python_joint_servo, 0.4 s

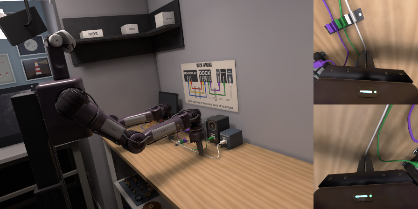R joints 40 -2 -10 57 -4 -94 69, 647 -165 19, 5 -8 -100, 83 56 0, 3. L joints 36 -4 -20 63 35 -98 55, 613 137 20, 4 6 -100, -94 34 -2, 3. Torso joints 787. Base. Camera 70 -1085 554, 36 91 -22, 91 -40 -15
right.servo_j([0.690, -0.033, -0.177, 1.000, -0.074, -1.641, 1.206])
right.gripper.move(0.003)
left.servo_j([0.621, -0.061, -0.356, 1.107, 0.605, -1.714, 0.956])
left.gripper.move(0.003)
torso.move(0.787)
base.move(0.000, 0.000, 0.000)

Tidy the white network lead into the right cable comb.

right.gripper.move(0.032)
left.servo_j([0.622, -0.061, -0.357, 1.106, 0.605, -1.715, 0.956])
left.gripper.move(0.026)
